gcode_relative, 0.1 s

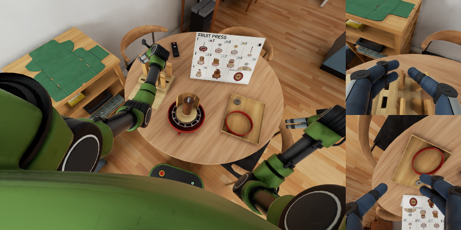R 491 -439 1000, 30 12 -95, -38 93 0, 55, tips 0 -36 145, 12 36 147, -12 35 147. L 735 410 920, 9 75 -65, 99 -12 0, 15, tips 0 16 146, 12 -15 146, -12 -16 147. Base. Camera 93 17 1619, 41 12 -91, 29 -96 0

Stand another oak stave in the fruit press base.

T1 G91 G1 X0.0 Y0.0 Z0.0 A0.0 B0.0 C0.0 S54.9
T2 G91 G1 X-1.0 Y-0.7 Z-4.0 A0.0 B0.1 C0.5 S15.6
T2 M100 (thumb) 0.0 1.5 0.5
